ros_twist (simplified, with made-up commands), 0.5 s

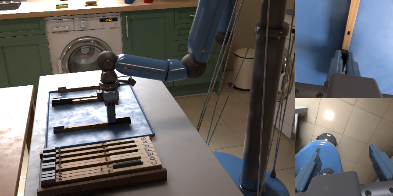R 221 -519 55, 0 0 -100, -48 -88 0, 94. L 424 411 38, 0 0 -100, 50 -87 0, 11. Base. Camera -57 1472 658, 27 -86 -42, -96 -29 -2

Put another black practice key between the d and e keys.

right_twist: {linear: {x: 0.000, y: 0.000, z: 0.000}, angular: {x: 0.00, y: 0.00, z: 0.00}}
right_gripper: {position: 0.094}
left_twist: {linear: {x: 0.000, y: 0.000, z: 0.031}, angular: {x: 0.00, y: 0.00, z: 0.00}}
left_gripper: {position: 0.000}
cmd_vel: {linear: {x: 0.000, y: 0.000}, angular: {z: 0.000}}
